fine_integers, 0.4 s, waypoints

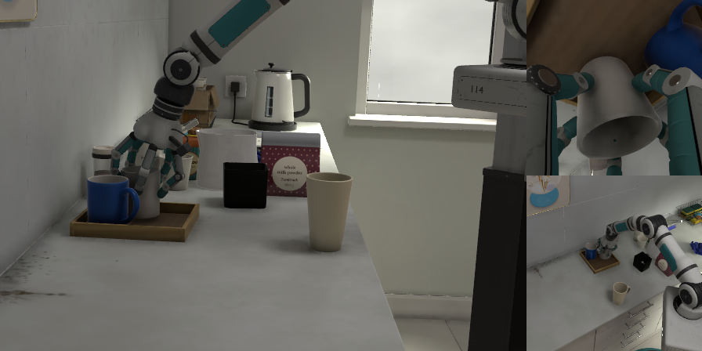R 538 -577 79, 17 -29 -94, 46 -82 34, 75, tips 0 -47 146, 42 -15 145, 27 36 146, -26 36 146, -41 -13 145. Camera 1503 757 429, -69 -70 -20, -72 69 4
53766,-57650,7933,27162,7148,1362,7516,0,-4667,14582,4165,-1465,14543,2742,3623,14559,-2601,3627,14566,-4123,-1343,14547

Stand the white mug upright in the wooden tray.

53742,-57579,7488,27170,7151,1359,6047,0,-2009,13621,1064,-266,13241,538,818,13152,-562,810,13132,-1013,-323,13153
